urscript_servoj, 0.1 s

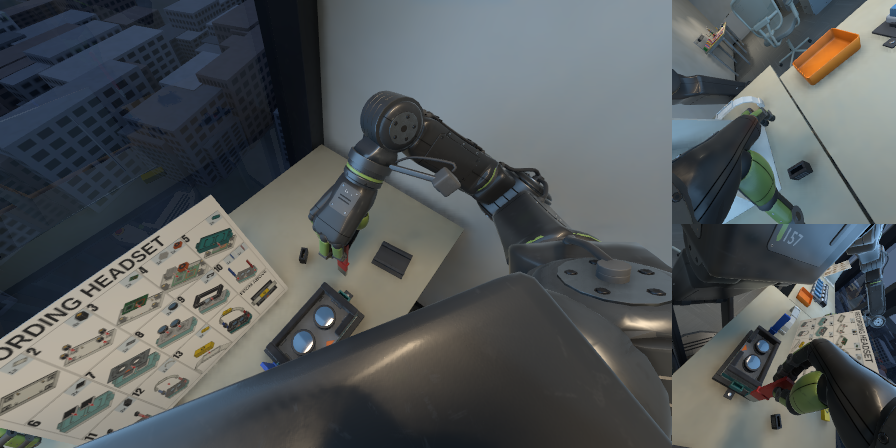R joints 48 41 -41 132 102 -94 -38, 264 -100 230, 1 0 -100, -49 87 0, 2, tips 15 37 124, 23 55 125, 6 54 125, -10 41 58, -22 41 52. L joints 47 88 -74 84 106 -96 -159, 229 541 76, 2 0 -100, 88 48 1, 96, tips 15 35 107, 21 -129 108, 4 -130 109, -12 -130 105, -30 -122 87. Torso joints 447. Base. Head -20 58. Camera 86 -22 622, 50 -18 -85, -34 -94 0
servoj([0.8377, 0.7197, -0.7113, 2.3000, 1.7805, -1.6473, -0.6665]) # right
rq_move(249) # right
set_thumb([0.015, 0.037, 0.124]) # right
set_index([0.023, 0.055, 0.125]) # right
set_middle([0.006, 0.054, 0.125]) # right
set_ring([-0.010, 0.041, 0.058]) # right
set_little([-0.022, 0.041, 0.052]) # right
servoj([0.8194, 1.5355, -1.2986, 1.4641, 1.8467, -1.6743, -2.7720]) # left
rq_move(0) # left
set_thumb([0.015, 0.035, 0.107]) # left
set_index([0.021, -0.129, 0.108]) # left
set_middle([0.004, -0.130, 0.109]) # left
set_ring([-0.012, -0.130, 0.105]) # left
set_little([-0.030, -0.122, 0.087]) # left
set_torso([0.447])
set_base([0.000, 0.000, 0.0000])
set_head([-0.3471, 1.0105])

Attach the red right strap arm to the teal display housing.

servoj([0.8083, 0.7217, -0.7258, 2.3974, 1.7589, -1.6132, -0.5877]) # right
rq_move(255) # right
set_thumb([0.016, 0.045, 0.122]) # right
set_index([0.023, 0.053, 0.124]) # right
set_middle([0.006, 0.051, 0.124]) # right
set_ring([-0.011, 0.042, 0.057]) # right
set_little([-0.021, 0.041, 0.053]) # right
servoj([0.8199, 1.5348, -1.2984, 1.4639, 1.8461, -1.6749, -2.7711]) # left
set_thumb([0.015, 0.036, 0.106]) # left
set_middle([0.004, -0.129, 0.109]) # left
set_ring([-0.012, -0.130, 0.106]) # left
set_little([-0.031, -0.124, 0.085]) # left
set_base([0.000, 0.000, -0.0001])
